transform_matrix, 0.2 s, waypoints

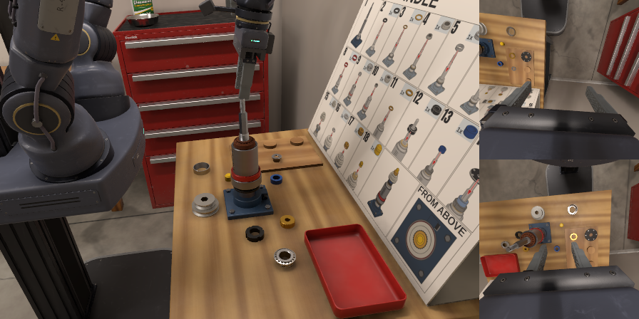R 427 -136 230, -19 0 -98, 1 100 0, 49. L 452 185 342, 0 0 -100, 0 100 0, 110. Base. Camera 337 -831 481, 9 85 -52, 99 -14 -5
right matrix: -0.981 0.006 -0.192 0.427 0.006 1.000 0.002 -0.136 0.192 0.001 -0.981 0.230; gripper: 0.049
left matrix: -1.000 0.000 -0.002 0.452 0.000 1.000 -0.001 0.185 0.002 -0.001 -1.000 0.342; gripper: 0.110
base: 0.000 0.000 0.000

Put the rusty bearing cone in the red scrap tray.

right matrix: -0.966 0.006 -0.260 0.421 0.006 1.000 0.002 -0.166 0.260 0.000 -0.966 0.272
left matrix: -1.000 0.000 -0.001 0.452 0.000 1.000 0.000 0.185 0.001 0.000 -1.000 0.342
